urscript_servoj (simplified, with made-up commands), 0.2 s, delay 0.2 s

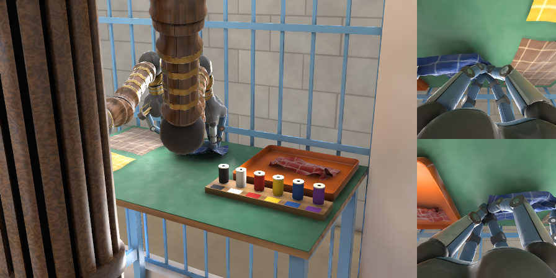R joints -39 19 12 87 -11 -91 -20, 674 56 63, 27 0 -96, 67 72 19, 0, tips 0 -8 183, 18 0 168, 3 4 181, -10 0 184. L joints -58 19 71 102 -14 -92 -61, 668 240 63, 27 1 -96, -69 70 -19, 3, tips 0 8 179, 10 0 181, -1 -14 179, -10 -3 179. Torso joints 515. Base. Camera -643 -751 618, 80 50 -33, 52 -85 -2
right: servoj([-0.6767, 0.3352, 0.2030, 1.5193, -0.1906, -1.5949, -0.3498])
right: rq_move(255)
right: set_thumb([0.000, -0.008, 0.183])
right: set_index([0.018, 0.000, 0.168])
right: set_middle([0.003, 0.004, 0.181])
right: set_ring([-0.010, 0.000, 0.184])
left: servoj([-1.0136, 0.3264, 1.2349, 1.7739, -0.2468, -1.6031, -1.0598])
left: rq_move(251)
left: set_thumb([0.000, 0.008, 0.179])
left: set_index([0.010, 0.000, 0.181])
left: set_middle([-0.001, -0.014, 0.179])
left: set_ring([-0.010, -0.003, 0.179])
set_torso([0.515])
set_base([0.000, 0.000, 0.0000])

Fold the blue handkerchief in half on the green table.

right: servoj([-0.6878, 0.3682, 0.2362, 1.5455, -0.2165, -1.6086, -0.3835])
right: set_thumb([0.000, 0.027, 0.161])
right: set_index([0.011, 0.000, 0.165])
right: set_middle([0.000, -0.038, 0.150])
right: set_ring([0.037, 0.000, 0.150])
left: servoj([-0.9495, 0.3778, 1.1927, 1.7946, -0.2730, -1.6083, -1.1010])
left: rq_move(255)
left: set_thumb([0.000, -0.018, 0.160])
left: set_index([-0.030, 0.000, 0.149])
left: set_middle([0.000, 0.023, 0.151])
left: set_ring([0.027, 0.000, 0.151])
set_base([0.000, 0.000, 0.0001])
